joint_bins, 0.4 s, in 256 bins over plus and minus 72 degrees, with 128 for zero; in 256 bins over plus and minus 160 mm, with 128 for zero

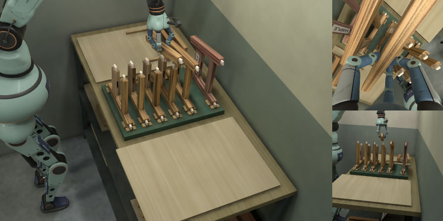R joints 19 26 82 -11 60 160, 532 -233 297, 7 -23 -97, -99 -12 -4, 16, tips 0 -26 147, 6 9 142, -6 9 142. Torso joints 308. Base. Camera -31 -1434 1315, 32 62 -72, 92 -39 7

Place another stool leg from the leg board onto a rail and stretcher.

131 130 127 127 127 134 24 128 128 128 128 128 128 128 128 128 128 128 128 128
